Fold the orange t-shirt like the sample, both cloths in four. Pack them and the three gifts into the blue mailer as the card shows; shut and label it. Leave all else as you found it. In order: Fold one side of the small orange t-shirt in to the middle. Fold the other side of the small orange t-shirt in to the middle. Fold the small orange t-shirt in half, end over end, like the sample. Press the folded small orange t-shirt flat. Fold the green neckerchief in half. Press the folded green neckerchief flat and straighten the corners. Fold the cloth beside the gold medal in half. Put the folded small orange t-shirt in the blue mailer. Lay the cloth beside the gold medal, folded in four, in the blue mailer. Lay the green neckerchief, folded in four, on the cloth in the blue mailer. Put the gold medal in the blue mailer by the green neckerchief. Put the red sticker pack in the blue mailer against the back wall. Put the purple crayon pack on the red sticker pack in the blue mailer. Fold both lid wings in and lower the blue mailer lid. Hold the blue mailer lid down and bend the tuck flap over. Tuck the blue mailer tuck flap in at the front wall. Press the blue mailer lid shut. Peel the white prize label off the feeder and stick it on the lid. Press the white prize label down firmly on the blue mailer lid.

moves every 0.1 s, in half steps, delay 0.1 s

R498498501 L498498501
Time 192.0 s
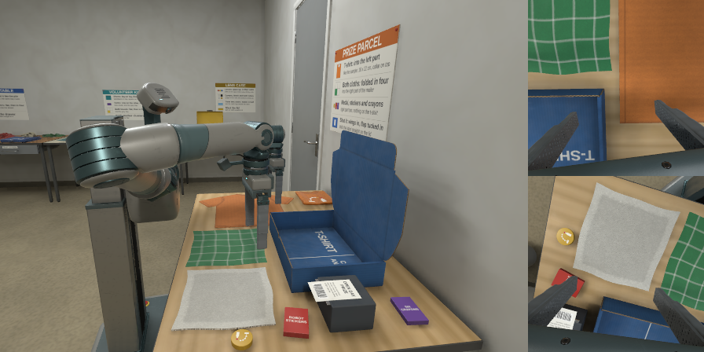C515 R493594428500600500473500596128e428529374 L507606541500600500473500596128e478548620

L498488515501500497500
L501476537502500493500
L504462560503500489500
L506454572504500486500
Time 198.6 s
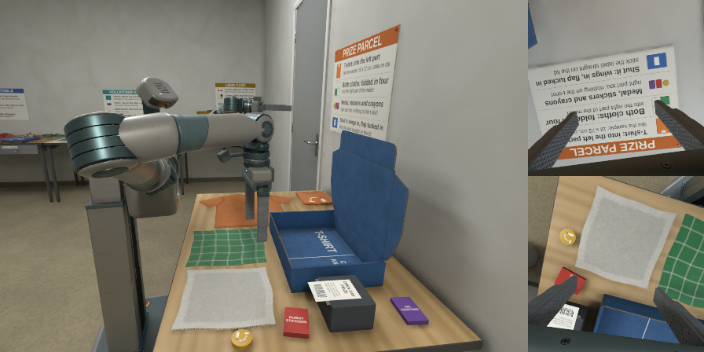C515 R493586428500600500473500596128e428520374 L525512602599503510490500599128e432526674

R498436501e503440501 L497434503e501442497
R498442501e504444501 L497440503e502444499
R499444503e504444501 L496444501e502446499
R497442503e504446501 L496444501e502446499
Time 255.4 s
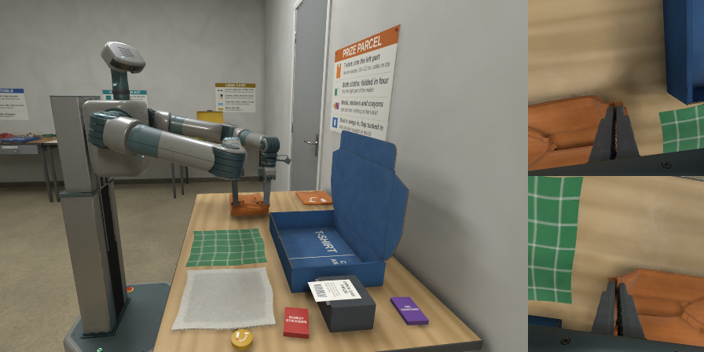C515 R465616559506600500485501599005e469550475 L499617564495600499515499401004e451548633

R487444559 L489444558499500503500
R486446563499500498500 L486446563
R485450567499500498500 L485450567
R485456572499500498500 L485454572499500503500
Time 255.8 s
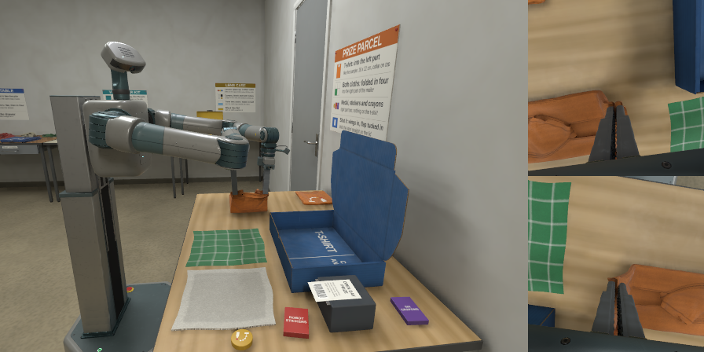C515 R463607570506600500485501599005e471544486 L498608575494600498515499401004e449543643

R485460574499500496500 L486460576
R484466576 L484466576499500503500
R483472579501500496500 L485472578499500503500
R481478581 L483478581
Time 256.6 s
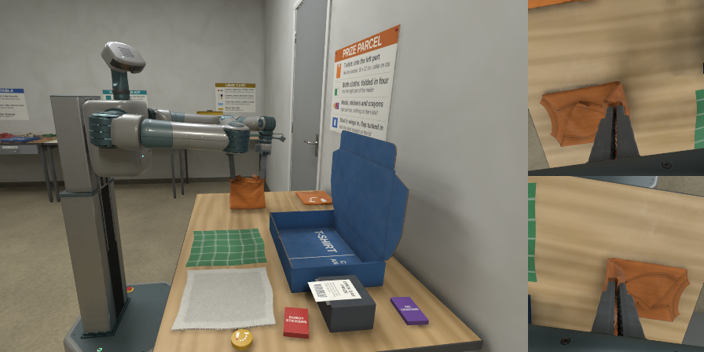C515 R459600595509600499485503599005e469539515 L493600600491600496515497401004e439540665

R489506552 L489506552
L493502525501500502500
hold
hold
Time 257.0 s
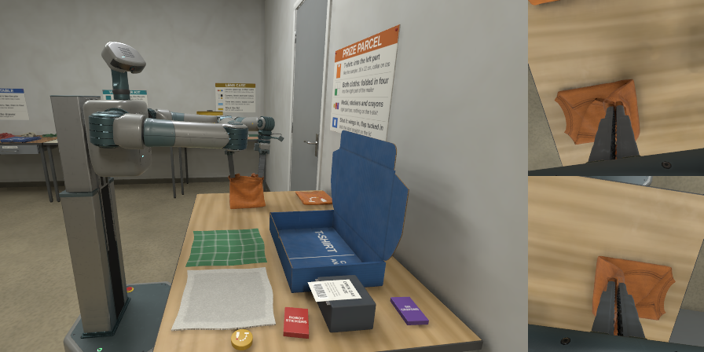C515 R457601604511599499485503599005e468539521 L492602609490599495515497401004e436540670

hold
hold
hold
R497498499
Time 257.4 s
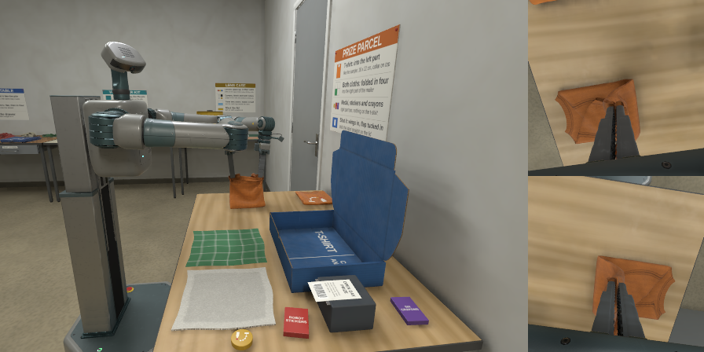C515 R457601603511599499485503599005e468539521 L492602609490599496515497401004e436540670

hold
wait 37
R496500501 L499498503
R492506521498500501500 L495506523
R487516546 L492516547498500501500
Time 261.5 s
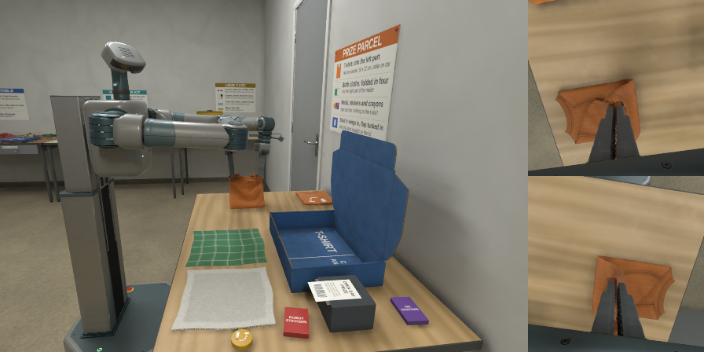C515 R457601604511599499485503599005e467539523 L492602609490599496515497401004e436540670

R484526562499500498500 L490526562
R481532567 L490532568
R481536560501500496500 L490536562499500503500
R483540553 L490538555
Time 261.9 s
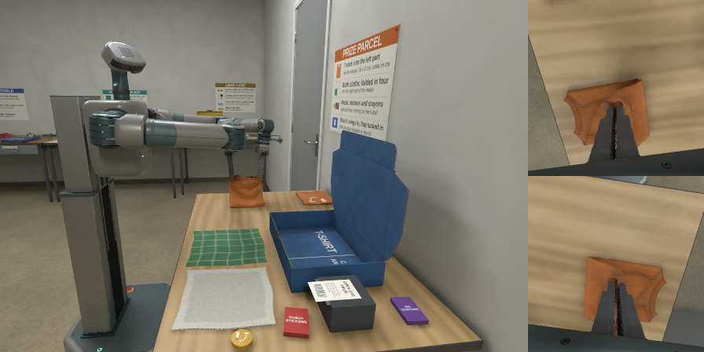C515 R454607615511599498485504599005e463541533 L490607621489599494515496401004e430543677

R486542548 L493542550
R485544547501500497500 L494546548
R486546542 L493546544500500500500
R489546539499500498500 L493546538
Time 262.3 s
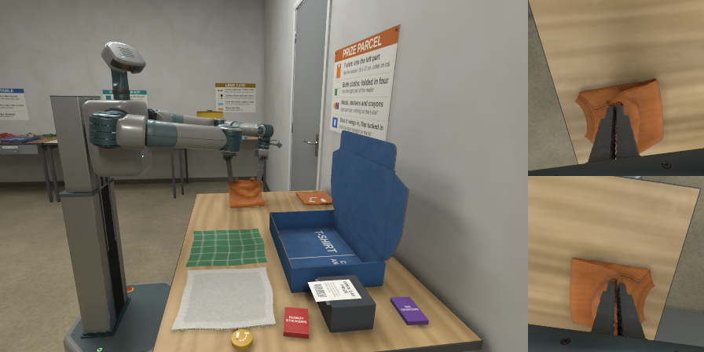C515 R452615624513599497485504599005e459545542 L489615629488599494515496401004e427547681

R491546532499500498500 L492546534
R492546528 L494546529500500500500
R493544523501498497500 L495546525
R494542521 L494544521498500501500
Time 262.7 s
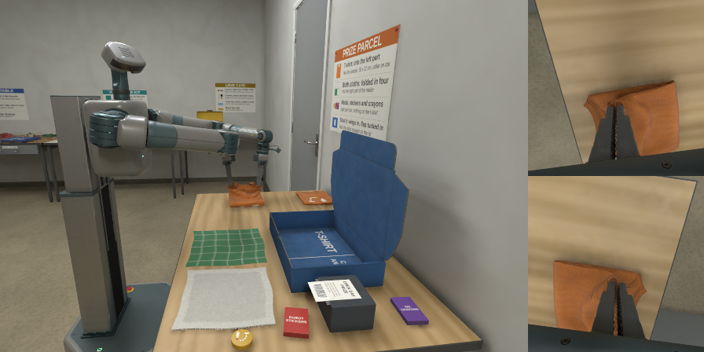C515 R451622629513599497485505599005e455549547 L488622634488599494515495401004e424550683

R495540518501500497500 L495540516
R496536514 L494536514
R496524508 L497524509500500500500
hold
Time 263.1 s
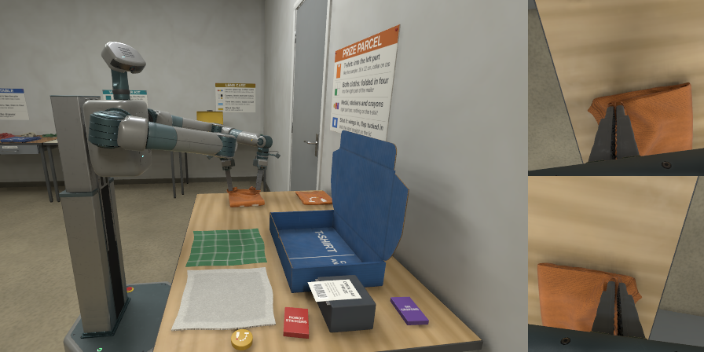C515 R451629632514599497485505599005e452553550 L488629638487599493515495401004e422554684

hold
hold
hold
hold
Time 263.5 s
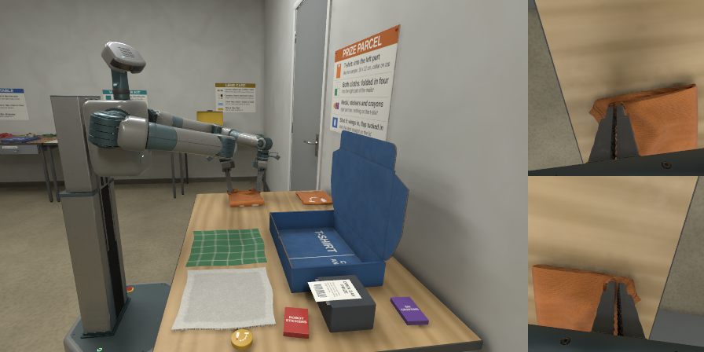C515 R450630632515599497485505599005e452553550 L488630638487599493515495401004e422554684

hold
R497498499
hold
L501496497
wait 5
R499498496 L499498496
R500494492498500501500 L499494490498500501500
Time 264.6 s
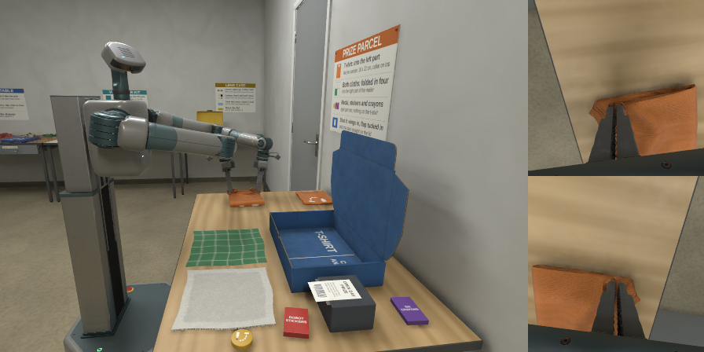C515 R450630632515599497485505599005e452553550 L488630638487599493515495401004e422554684

R502490485496500499500e500502500 L501492483496500499500
R503490482491500499500 L504490480494500500500
R502492480491500499500 L504492480491500499500
R500498485491500499500 L503498482491500499500
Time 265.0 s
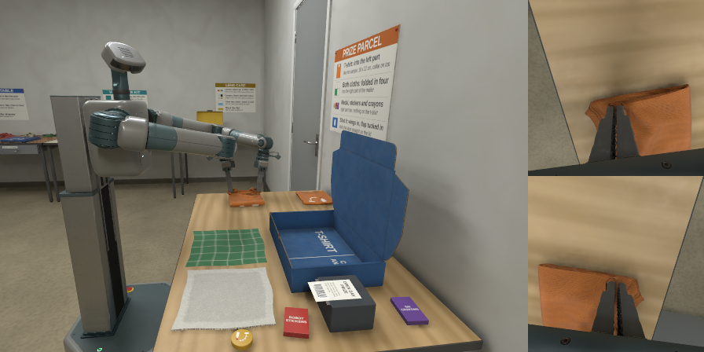C515 R451629629515599493485509598005e452553551 L489629635487599489515491402004e423554683

R499504490491500499500 L500506487491500499500
R498512492 L500512492493500498500
R500518494494500500500 L500516494
L501512496496500499500
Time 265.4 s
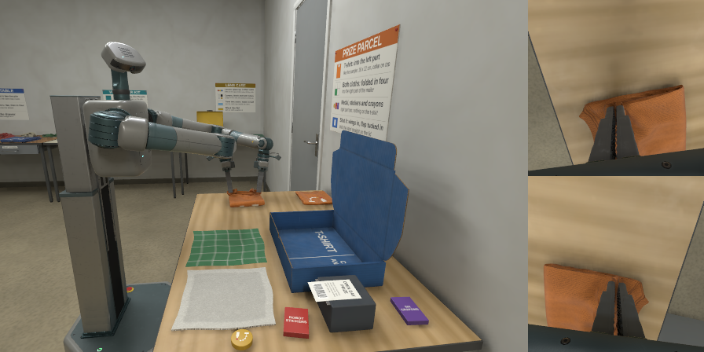C515 R451631629516598489485513598005e451553552 L489631634488598485514487402004e422556683

R499508496 L499506496497500499500
hold
hold
hold
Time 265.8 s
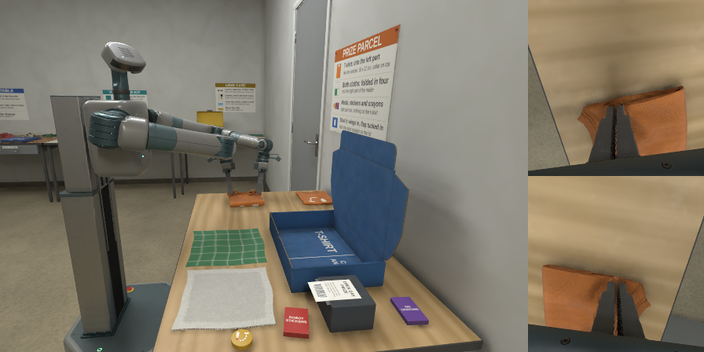C515 R451632628515598488485514598005e451554553 L489632633488598484514486402004e422556684

hold
hold
R497498499500500500510 L499498498500500500510
R497498503500500500507 L498498501500500500508
R497498505500500500509 L497498505500500500511
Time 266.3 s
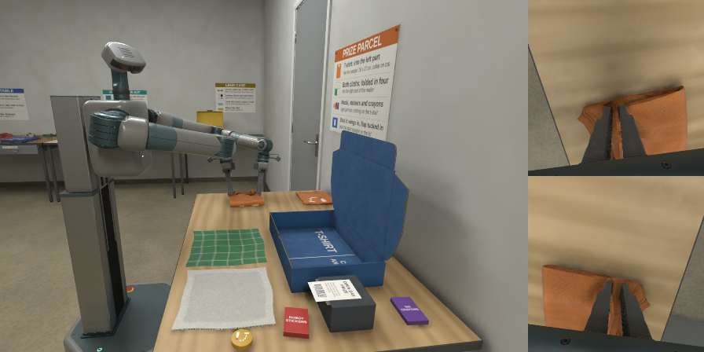C515 R451632629515598488485514598015e450554553 L489632634488598484514486402012e422556683

R497498509 L497498509
R497496509502500499505 L495498512502500499505
R495492516506500500500 L496492520504500501500
R495486523513500500505 L494484529509500501505
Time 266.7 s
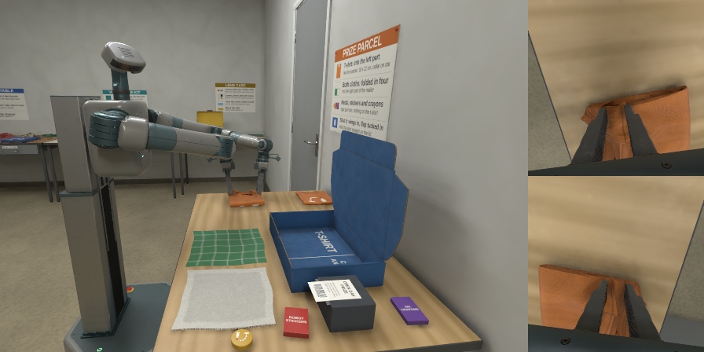C515 R451632631515598490485512598034e449553554 L489632637488598485515487402035e421556684

R494476527517500501500 L497476532513500502500
R493468525520500502500 L501468529515500502500
R489454518520500504500 L505458524515500502500
R485442511520500504500 L510452518515500502500
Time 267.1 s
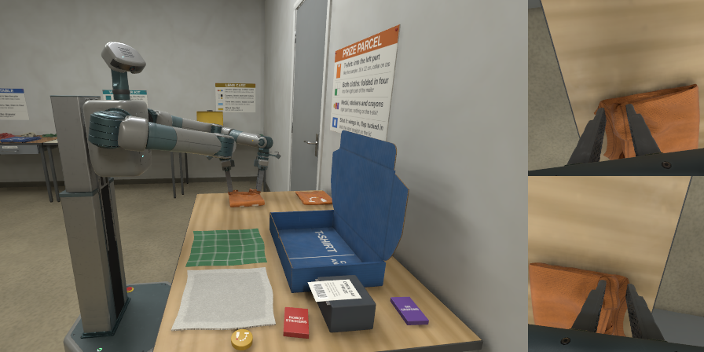C515 R449626636514599501485501599034e452552552 L489627642487599493515495401035e422553685

R485438498514500504500 L512448511513502500500
R485440486508500504500 L513448502508504498500
R487446471501500504500 L513448494503506497500
R491450457499500504500 L513450488501508496500
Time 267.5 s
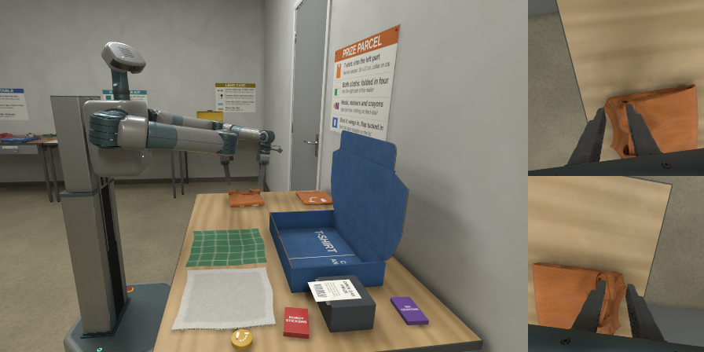C515 R447617634512599506485496599034e456548547 L491619643488599498513499401035e424548684

R493454445499500504500e526490456 L514452479501508496500
R497460438499500504500 L514454472501508496500
R496468434499500504500 L513458469501508496500
R499474435499500504500 L511464469501506496500
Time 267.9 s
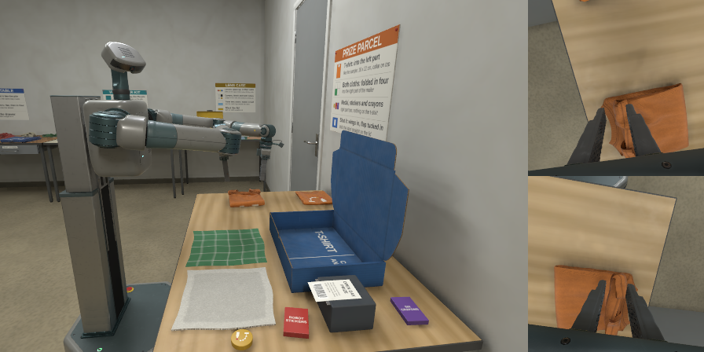C515 R447611625510599506485496599034e460546539 L494612639490600498508499400035e426544682

R498484453 L505476477
hold
hold
R499498498498500501500
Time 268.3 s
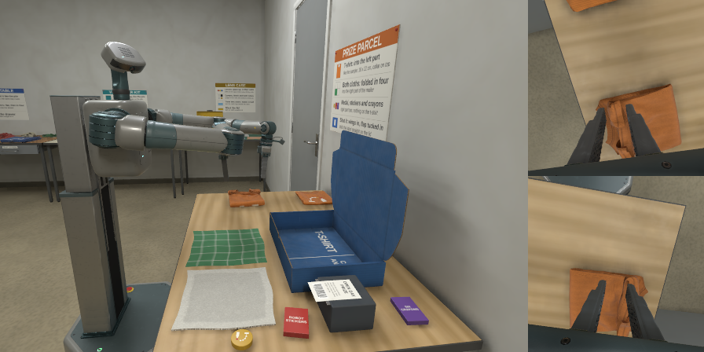C515 R447609619508600505485496599034e463545534 L495609636491600499507499400035e427543681

hold
L499496498
R506504492502500499500 L493500483503500501500
R517516486504500499500 L483508459504498501500
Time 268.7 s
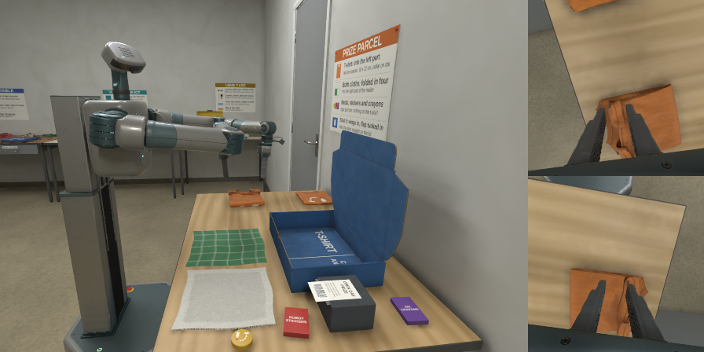C515 R447609619508600505485496599034e463545534 L494609635491600499507500400035e428543681

R529530480506500500500 L472522437509496501500
R535542477508500500500 L467532427511494503500
R533550477510500499500 L467542429511492503500
R528556483510500499500 L470550438511490503500
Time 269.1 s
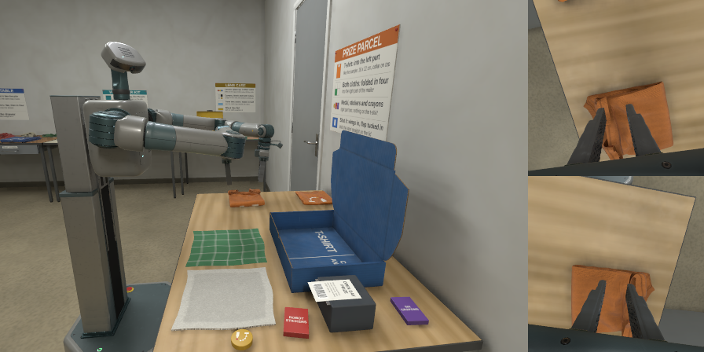C515 R453617615508599510485492599034e465550527 L490615624490599505510506401035e431546676

R522558489510500499500 L475558453511490503500
R515560493 L480562471511492503500
R509560495 L487566485
R502556499 L494566494504498501500e507528481
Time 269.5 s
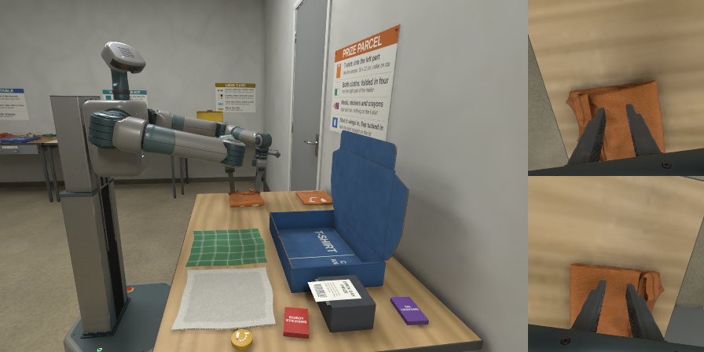C515 R456627614508599513485488598034e465556522 L487626619488599510515512402035e433551671

R500546500 L495558497
R497534499 L497540499
R499522498 L499524498
R499516496 L499516498
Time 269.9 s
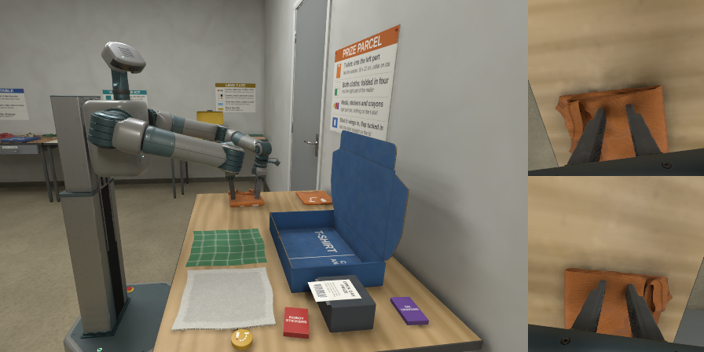C515 R456633615509599513485488598034e464560522 L487633619488599511515512402035e434554670

R499514498 L499514498
R497514499 L497514499
R497510499 L497510499
R497506499
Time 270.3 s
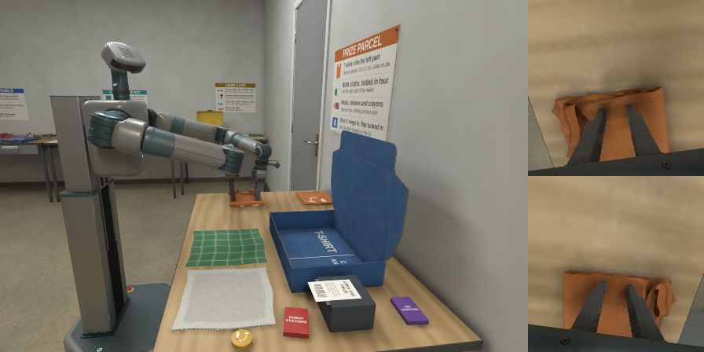C515 R456635615509599513485488598034e463562522 L487636619488599510515512402035e433556669

L499502498
hold
hold
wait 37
R499500503497500499510 L497500505496500499510
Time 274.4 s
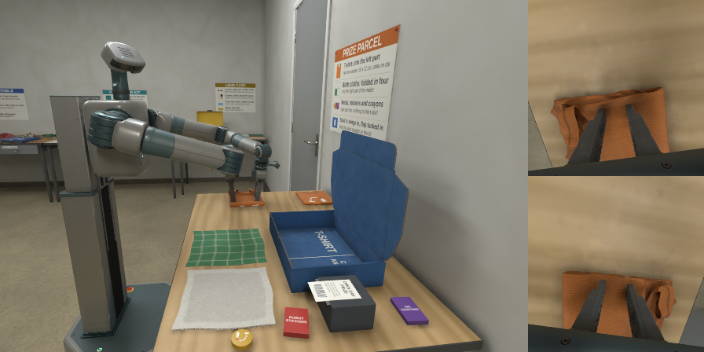C515 R456636615509599513485488598034e463562522 L487636619488599510515512402034e433556669

R496500508494500500520 L497500509493500498520
R495500512491500499500 L496502514491500499500
R496500514494500500510 L496502514494500500510
R498500513496500499500 L496502514496500499500
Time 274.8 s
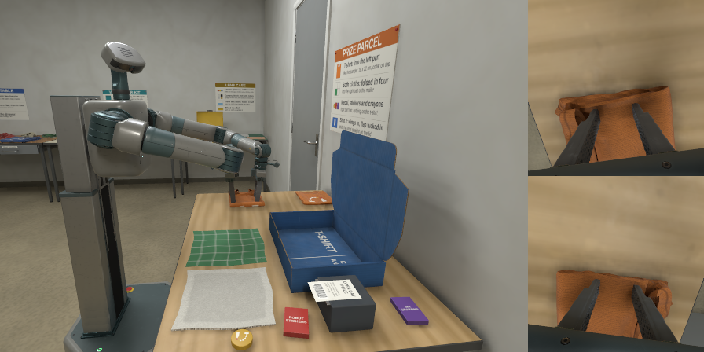C515 R456636617509599509485492599063e462561527 L486636621489599506515507401064e431556673

R497500511496500499510 L495502512497500499510
R497500511 L494500514
R496500514497500499511 L494500514498500501510
R496500514 L494500514
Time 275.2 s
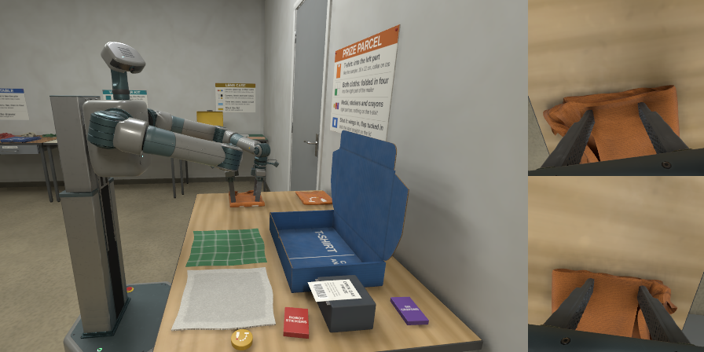C515 R455636619509599507485495599084e461560531 L486636623489599504515506401084e429556675

R498500513500500500510 L496502514498500501510
R498498513500500500500 L496502514
R496498514500500500510 L496500514500500500510
R496498514 L496500514500500500500
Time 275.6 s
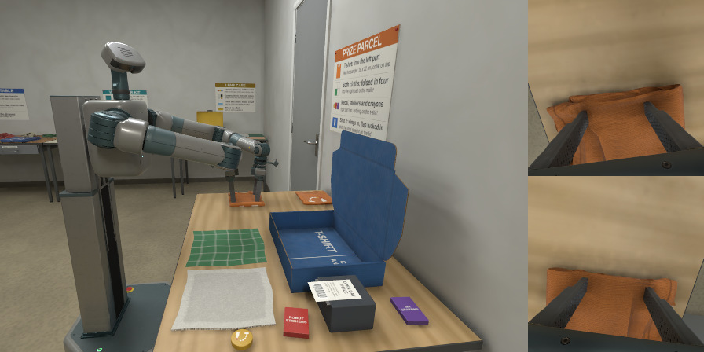C515 R455636622510599506485496599104e459560534 L486636626489599503514504401104e428556677

R497500511500500500510 L496500514500500500511
R497500511 L496500514
R495500512500500500510 L496500514500500500510
R496500514 L495500516
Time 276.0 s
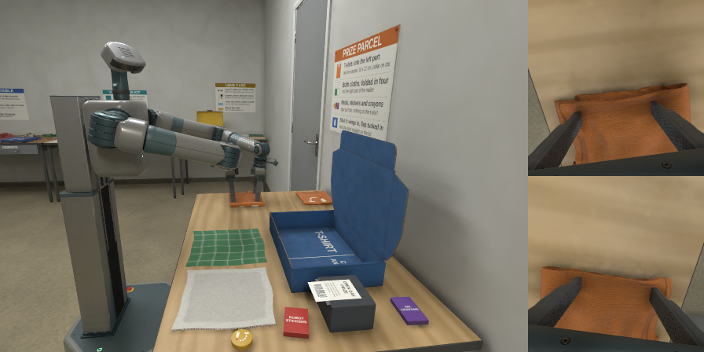C515 R455636624509599505485496599124e458560536 L485636628489599502514503401124e426556679

R496500514499500498500 L494500514
hold
R497498505500500500500 L497500505
hold
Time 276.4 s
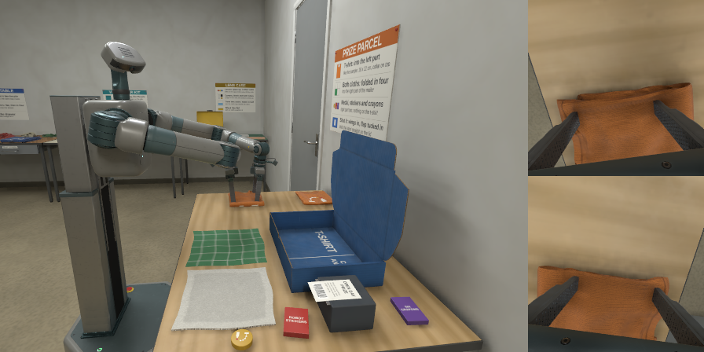C515 R454636626510599504485497599124e457559539 L485636630489599501514503401125e425556680

R499498498
hold
hold
R497472497 L500476500
R496444495502502499495e508482498 L502454499502500499496
